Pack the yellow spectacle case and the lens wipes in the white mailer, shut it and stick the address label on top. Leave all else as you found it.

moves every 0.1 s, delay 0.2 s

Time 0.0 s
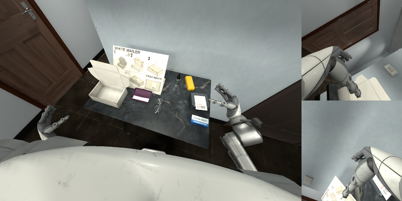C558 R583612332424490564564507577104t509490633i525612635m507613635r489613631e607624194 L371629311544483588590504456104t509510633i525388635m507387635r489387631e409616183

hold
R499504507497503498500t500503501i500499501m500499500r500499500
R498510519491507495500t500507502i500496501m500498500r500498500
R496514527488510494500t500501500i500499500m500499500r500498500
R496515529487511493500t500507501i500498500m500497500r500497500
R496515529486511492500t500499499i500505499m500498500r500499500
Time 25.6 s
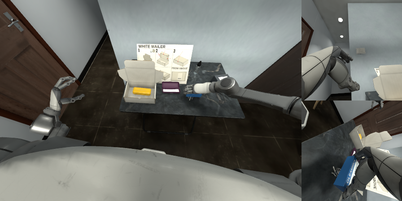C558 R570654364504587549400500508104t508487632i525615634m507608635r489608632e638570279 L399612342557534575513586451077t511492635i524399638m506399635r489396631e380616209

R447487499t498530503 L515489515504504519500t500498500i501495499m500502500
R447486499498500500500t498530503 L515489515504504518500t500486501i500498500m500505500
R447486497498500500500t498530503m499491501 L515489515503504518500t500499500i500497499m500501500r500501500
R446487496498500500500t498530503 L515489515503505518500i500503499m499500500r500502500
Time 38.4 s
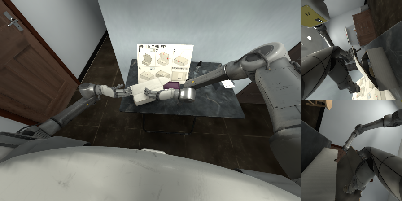C558 R500640357435526571424474441088t510499634i525605635m506602635r489603631e593558321 L455640360574528562433525570086t510500634i525398636m507397636r489398631e373615270

Ri503492501
L502499499
hold
Ri503491501
Rt500501501i503491502
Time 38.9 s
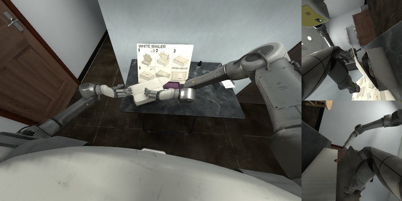C558 R500640357435526571424473440087t510499634i525604635m506602635r489603631e593558321 L455640360574528562432525570086t510500634i525398636m507397636r489398631e373615270

L500496499500499500500
R500500499500500499500 L496484498495495497500
R498499499500502500500t500499500i502494501 L493471498490490494500
R495500497500504500500t500507501i500494501m500498501 L492468498488488493500
R492501496500506500500t500516501i499491501m500495500 L491471498488487493500
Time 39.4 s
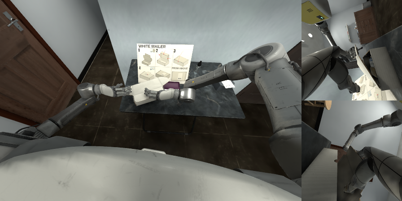C558 R500640357435526571424472441087t510499634i526603636m506602635r489603631e593559320 L453634360570529565429532562086t510500634i525398636m507397636r489398631e370613267

R488502495500507501500t500521500i499488501m500494500 L491477500488487492500
R486502494499509501500t500515499 L491481501488487492500
R485502493499509501500t499504499i501496500m501500500 L491483502488487492500
R485502493499509501500t498494500i502501500m500503500 L492484502488487492500
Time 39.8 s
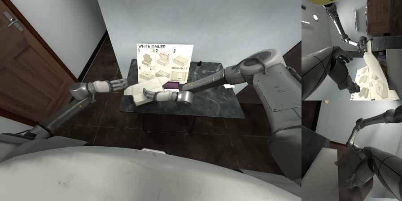C558 R495641356441525577420469449061t513518635i523594636m506596635r489603631e594565319 L449625361561535571423550540086t510500634i525398636m507397636r489398631e367611259

R485501493498510502500t497490500i502504500m500504500 L492484502488487492500
R485500493498510503500t498490500i502505500 L492484502488487492500
R486500494498508503500t498492499m500502500 L492485502488487492500
R488499495497507503500t499494499i501503499 L492485502488487492500
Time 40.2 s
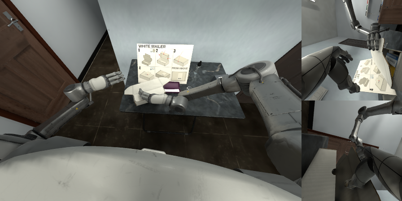C558 R490642354451525584415466461073t512510635i523597636m506599635r489603631e595574316 L445618362551543574424564515086t510500634i525398636m507397636r489398631e365610253

R492498496496506504500m500501500e497511497 L492484502488487493500
R496497498495505504500t499497500i501502500m500501500e498506498 L492484502488487493500
R500495501494502504500 L492485502488487493500
R503494503493501503500t499497500i501502500m500502500 L492486502489487493500
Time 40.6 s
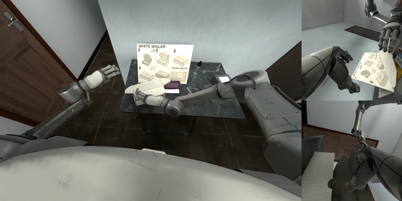C558 R486642353458528586414459471081t511503634i524600636m506601635r489603631e595580314 L440613364542552574432572488086t510500634i525398636m507397636r489398631e362607249

R504493504493500503500m500501500 L496491501494492496500
R504492504493500503500
Ri501499500 L501498499
R501498500498500500500
